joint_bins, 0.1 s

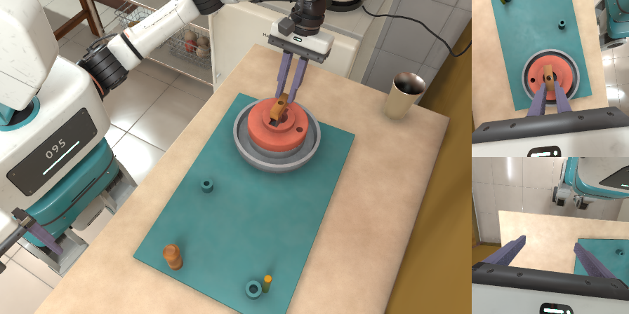R joints 151 46 -108 105 -43 107 -121, 323 -216 1223, 0 0 -100, 0 100 0, 128. L joints 132 59 -110 66 -61 110 -75, 462 421 1168, 1 -26 -96, -100 -6 0, 21. Torso joints 360. Camera 699 -155 1837, -30 45 -84, 83 55 0

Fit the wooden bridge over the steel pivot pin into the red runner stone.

128 128 128 128 128 128 128 255 130 128 124 127 131 126 125 0 128
